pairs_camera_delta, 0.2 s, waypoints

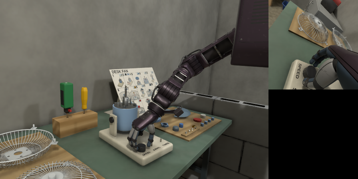R 27 189 622, -5 98 20, -92 4 -39, 36, tips 13 15 104, 20 63 105, 6 64 105, -8 33 54, -18 32 49. Base. Camera 363, 4 -98 -20

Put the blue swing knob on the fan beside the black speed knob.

position x=+11 y=-28 z=+18 rotation rx=-0.1 ry=+2.3 rz=+0.4 grip=+1 thumb thumb_x=+0 thumb_y=+0 thumb_z=+0 index index_x=+0 index_y=+0 index_z=+0 middle middle_x=+0 middle_y=+0 middle_z=+0 ring ring_x=+0 ring_y=+1 ring_z=+1 little little_x=+0 little_y=+0 little_z=+0 | base forward=+0 left=+0 turn_left=+0.0
